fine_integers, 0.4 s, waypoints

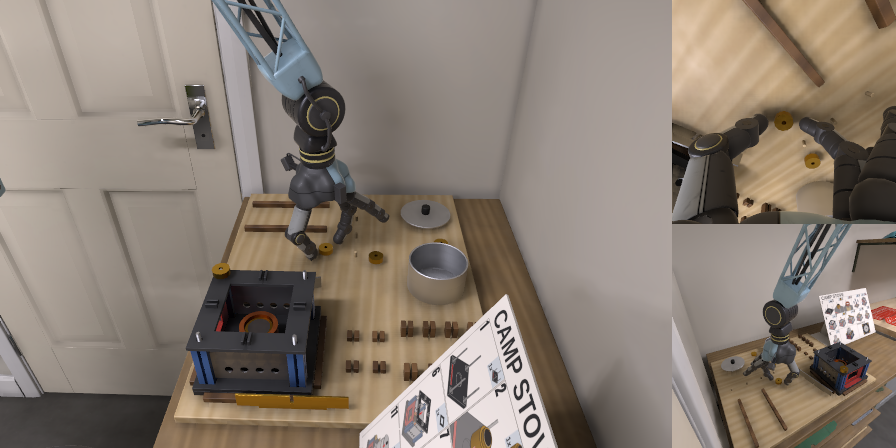R 670 287 44, 4 1 -100, 82 57 4, 42, tips 0 -34 176, 30 125 157, 0 31 178, -30 124 157. Base. Camera 646 -483 634, 5 81 -58, 100 -7 -2
67015,28738,4400,14389,27629,444,4208,0,-3388,17593,3034,12454,15677,0,3150,17785,-3034,12407,15718,0,0,0

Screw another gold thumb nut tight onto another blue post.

66957,28721,4178,14381,27619,473,4237,0,-3409,17591,3034,12458,15671,0,3163,17781,-3034,12365,15753,-12,0,-2
